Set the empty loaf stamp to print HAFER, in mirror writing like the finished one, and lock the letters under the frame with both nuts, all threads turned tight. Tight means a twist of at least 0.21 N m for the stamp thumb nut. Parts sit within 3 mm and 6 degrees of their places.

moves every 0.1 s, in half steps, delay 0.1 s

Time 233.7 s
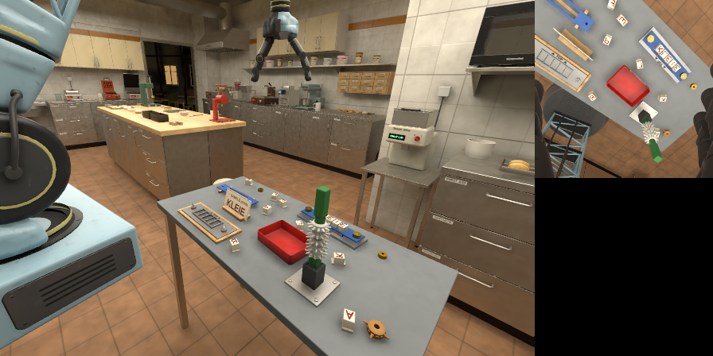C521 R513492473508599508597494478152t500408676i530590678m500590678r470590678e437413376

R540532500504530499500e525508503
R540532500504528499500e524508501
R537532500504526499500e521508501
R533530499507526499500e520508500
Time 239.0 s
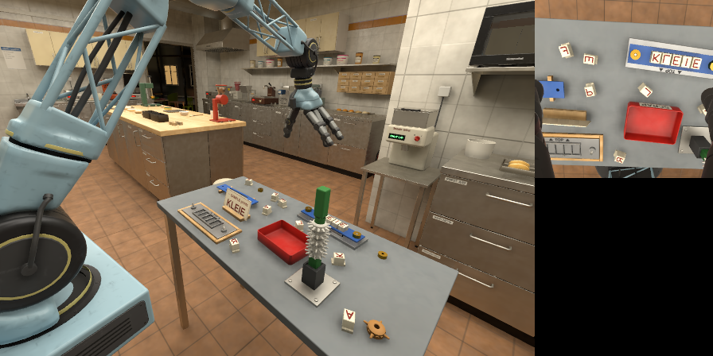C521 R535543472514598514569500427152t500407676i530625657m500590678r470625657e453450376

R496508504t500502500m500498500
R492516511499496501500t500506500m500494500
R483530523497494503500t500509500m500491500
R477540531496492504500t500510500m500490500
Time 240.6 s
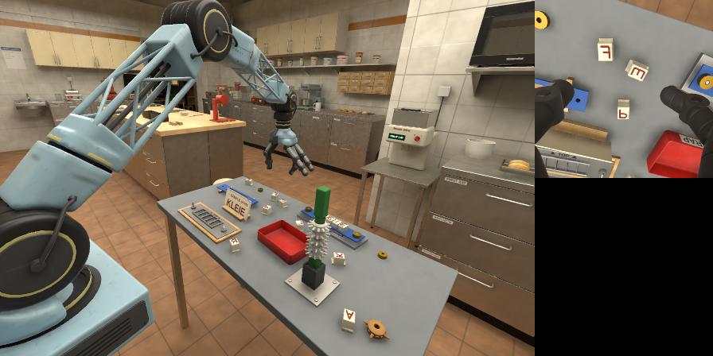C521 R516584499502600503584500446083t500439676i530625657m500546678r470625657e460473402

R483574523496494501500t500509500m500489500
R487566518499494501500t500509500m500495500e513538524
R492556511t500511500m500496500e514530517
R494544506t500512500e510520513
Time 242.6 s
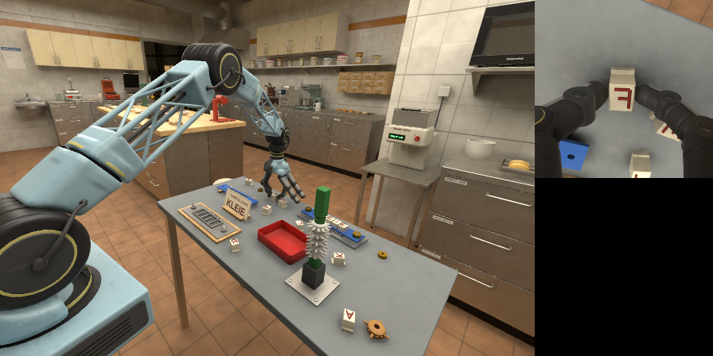C521 R511617504500600500587500450024t500473676i530623659m500520678r470623659e465490415

Rt500502500m500499500
Rt500503499i500501499m500495498r500501499
Rt500507498i500498502m500490496r500498502
R500496500t500509496i500493506m500485494r500493505
R497480497500502500500i500491507r500491507
R489462492500504500500t500510497i500491507m500485495r500491507
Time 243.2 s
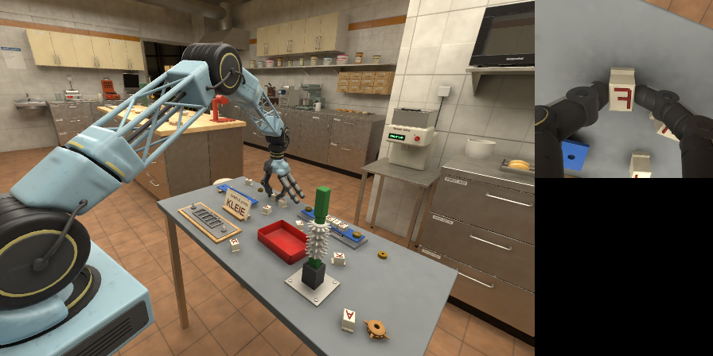C521 R511617504500600500587500450019t500475676i530620661m500518678r470620662e464490415

R463442475499510501500i500493505r500495503
R436432456497516503500i500493505r500498501
R417432445497522503500m500485494
R407438438496524501500
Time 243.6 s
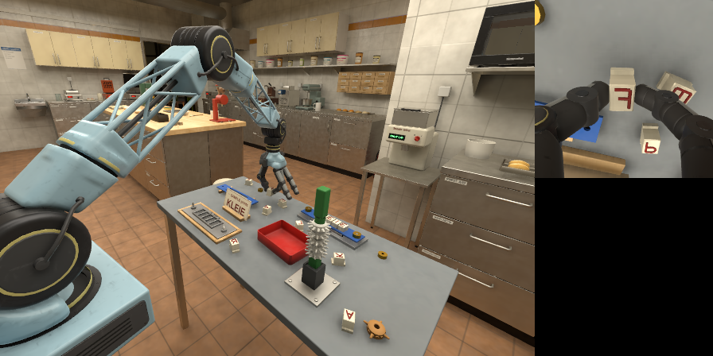C521 R504607499499600500583500444019t500476676i530610669m500518678r470606671e459480410

R404442435497524500500e438416443
R404440432499524501500
R407444429500524500500
R404454429500520500500
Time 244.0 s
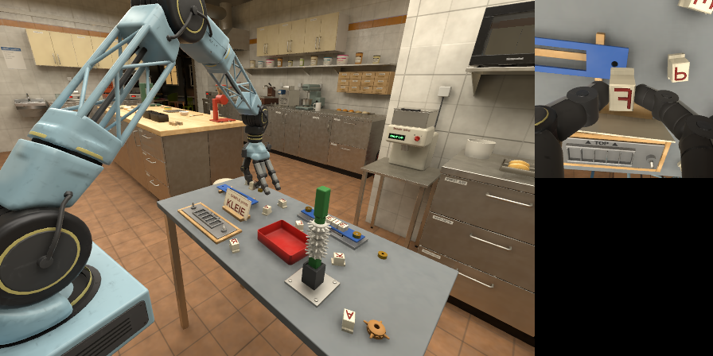C521 R485594486499600499572500431019t500476676i530607671m500518678r470603673e446462398

R400480425499512499500
R401510421
R404538424500498500500
R409552429500496500500
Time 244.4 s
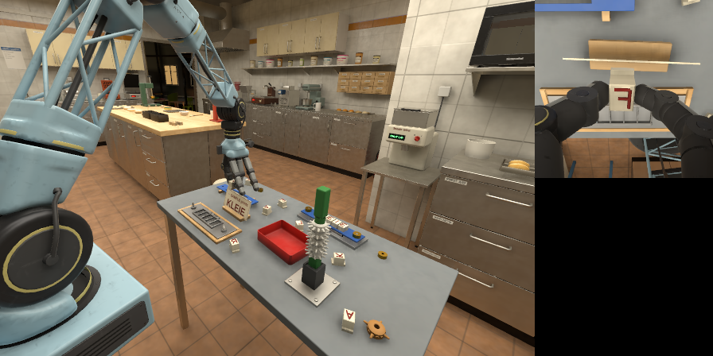C521 R465590471500600500565500424019t500476676i530607671m500518678r470603673e432449386

R421556435499494501500
R434552448499494501500
R455542463
R476530479500498500500
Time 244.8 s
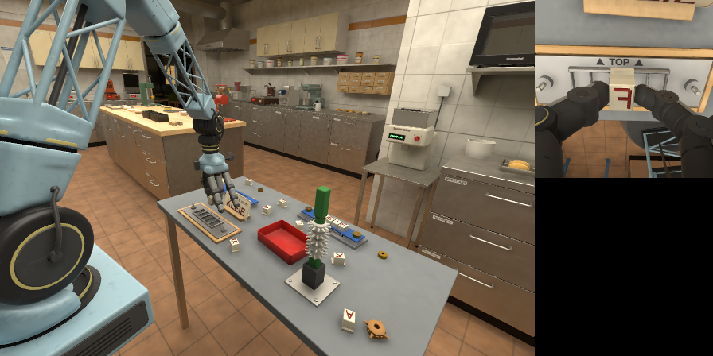C521 R448601458500600501568500426019t500476676i530607671m500518678r470603673e426446382

R492516492
R497506497
hold
hold
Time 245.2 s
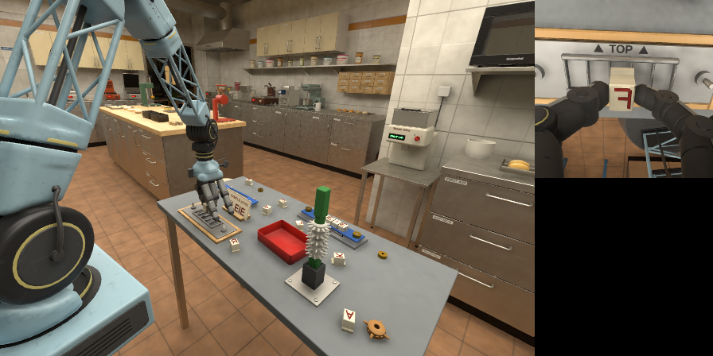C521 R445605455500600501568500427019t500476676i530607671m500518678r470603673e426446383

R496512499497498500500
R493524499
R494532500
R497530500e510514521
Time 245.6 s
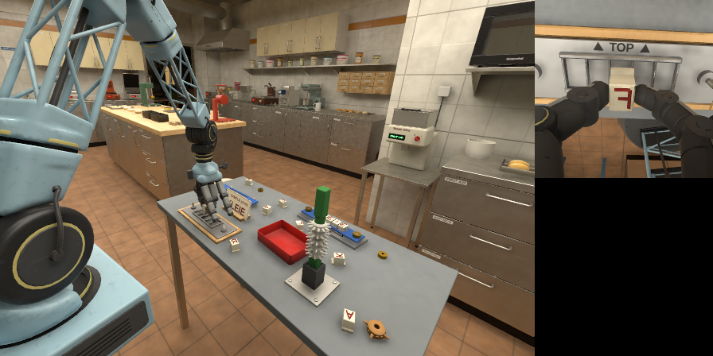C521 R444607455500600499569499428019t500476676i530607671m500518678r470603673e426448385

R499526499e511512517
R500520500
R500512500
R500508500
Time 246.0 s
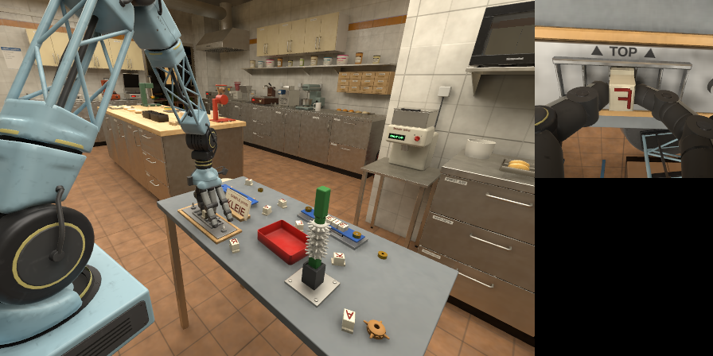C521 R443613455500600499569499428019t500476676i530607671m500518678r470603673e427450389

hold
R500502500
hold
hold
R500500500t500505498m500492497r500502499
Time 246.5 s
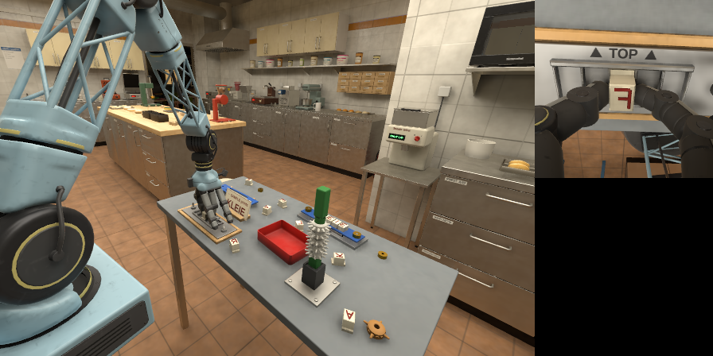C521 R443614455500600499569499428019t500476676i530607671m500518678r470603673e428451390

Rt500499500m500499500r500501500
Rm500501500
hold
R501498499t500499500m500501500r500499501
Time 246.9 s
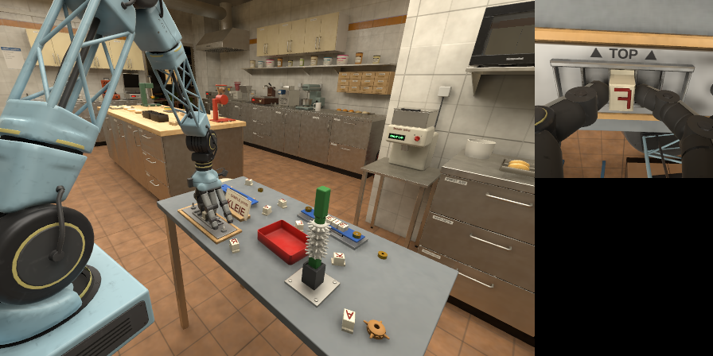C521 R443614455500600499569499428022t500474676i530607671m500519678r470603673e427451390

R501494499i500501499m500501500r500500501
R500486500t500495500i500503498m500506500r500503498
R500478500t500491500i500510493m500511500r500510493
R503468503t500489500i500511492m500513500r500514490
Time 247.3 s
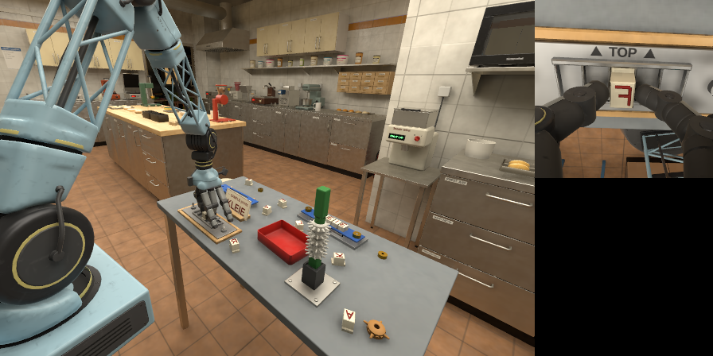C521 R443612455500600499569499428027t500472676i530609670m500523678r470601674e427450389

R510456504501502499500t500490500m500511500r500520485
R533438513503502494500t500494500i500506495r500515488
R558428524504502493500t500498500i500505495
R583436538507504490500i500505496r500505496
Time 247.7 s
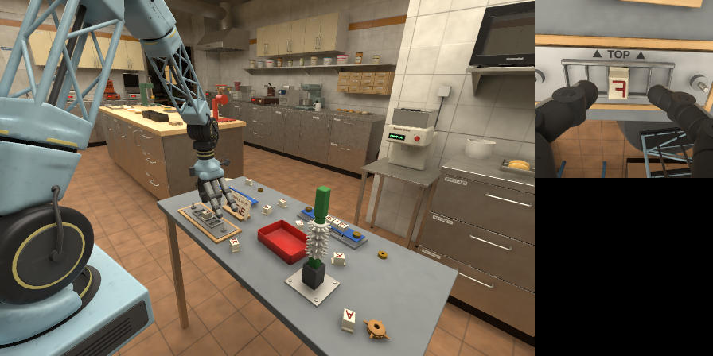C521 R448602456503600501568499427050t500462676i530618663m500535678r470616664e426446383

R602454545510506487500
R610472548510506484500i500503497
R615484549511506483500i500505496r500505496
R613494551511506483500i500505496r500505496e525520528
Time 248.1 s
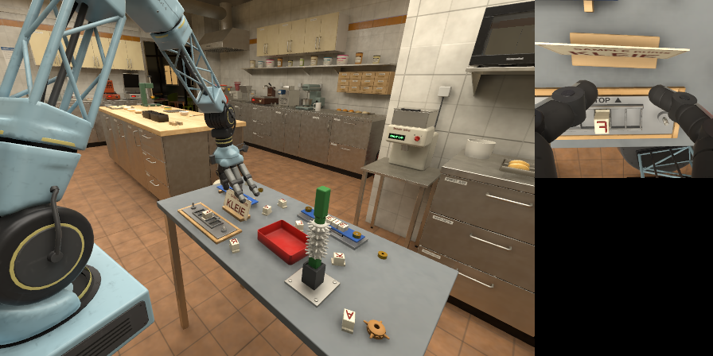C521 R472593467513599508565498424050t500462676i530619662m500535678r470619662e429447383

R613500551511506483500i500505496r500505496
R615504549511506483500i500504496r500504496
R615510552511506483500
R613518551513506482500
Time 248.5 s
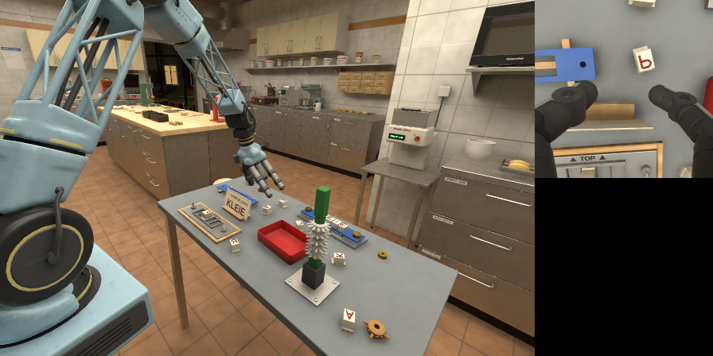C521 R493593476523597513562496421050t500462676i530623659m500535678r470623659e433451388

R609526549511506483500i500504496
R593538542510504484500
R576548534508504486500
R545548520
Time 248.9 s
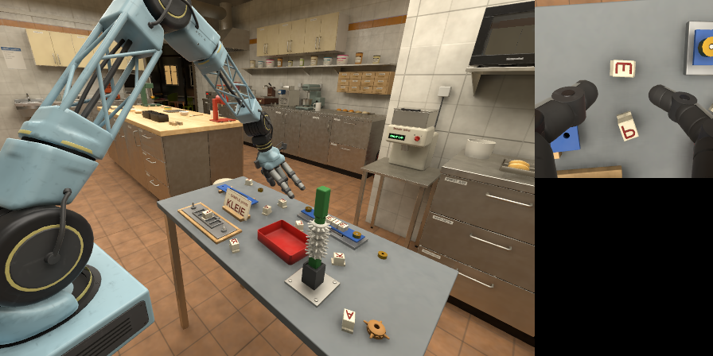C521 R514599486533593518559495419050t500462676i530622660m500535678r470624657e439460399

R520538508504502496500
R506520503
hold
hold
